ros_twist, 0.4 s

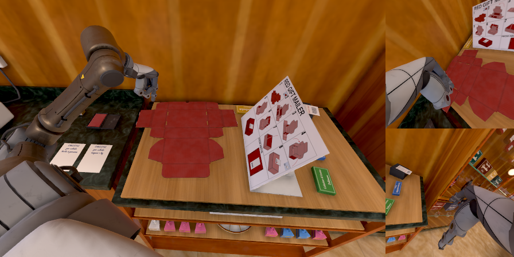R 562 -446 360, 21 -2 -98, 97 -8 21, 104, tips 9 -10 133, 25 112 135, 6 113 135, -11 113 131. L 472 454 291, 0 0 -100, -100 0 0, 0, tips 23 -52 90, 18 -58 136, 6 -48 86, -11 -44 81. Base. Head 33 45. Camera 122 45 658, 59 39 -71, 55 -83 0

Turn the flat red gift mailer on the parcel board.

right_twist: {linear: {x: 0.000, y: 0.000, z: 0.000}, angular: {x: 0.00, y: 0.00, z: 0.00}}
right_gripper: {position: 0.104}
right_thumb: {thumb_x: 0.000, thumb_y: 0.000, thumb_z: 0.000}
right_index: {index_x: 0.000, index_y: 0.000, index_z: 0.000}
right_middle: {middle_x: 0.000, middle_y: 0.000, middle_z: 0.000}
right_ring: {ring_x: 0.000, ring_y: 0.000, ring_z: 0.000}
left_twist: {linear: {x: 0.039, y: 0.010, z: -0.023}, angular: {x: 0.00, y: -0.06, z: 0.02}}
left_gripper: {position: 0.000}
left_thumb: {thumb_x: 0.000, thumb_y: 0.004, thumb_z: -0.002}
left_index: {index_x: -0.001, index_y: 0.006, index_z: -0.001}
left_middle: {middle_x: 0.000, middle_y: 0.000, middle_z: 0.000}
left_ring: {ring_x: 0.000, ring_y: -0.001, ring_z: -0.004}
cmd_vel: {linear: {x: 0.000, y: 0.000}, angular: {z: 0.000}}
head: {pan: 0.00, tilt: 0.00}
